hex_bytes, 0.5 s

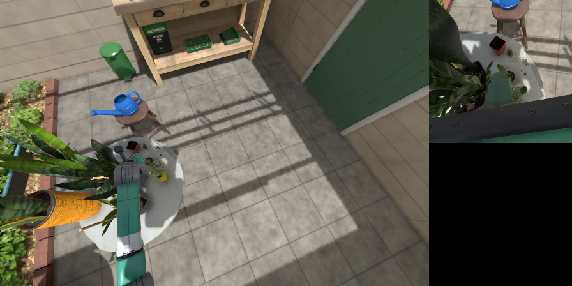R -403 680 184, -44 75 48, 74 0 68, 0. Camera 1527, 0 93 36, 100 0 0

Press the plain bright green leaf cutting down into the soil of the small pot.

81082780A800800800FEC
